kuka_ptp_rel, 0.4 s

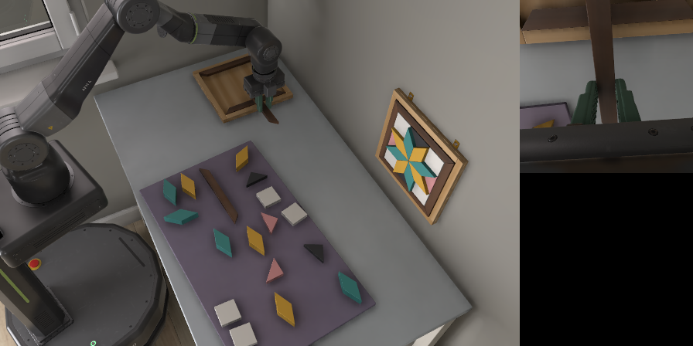R joints 13 60 54 0 65 -88, 685 -213 70, 0 0 -100, 97 -25 0, 20. Torso joints 433. Base. Camera -61 -997 1169, 41 44 -80, 73 -68 0

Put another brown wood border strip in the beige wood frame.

PTP_REL {A1 -6.00, A2 11.21, A3 -23.90, A4 -0.14, A5 12.75, A6 6.90}
GRIP(0.2)
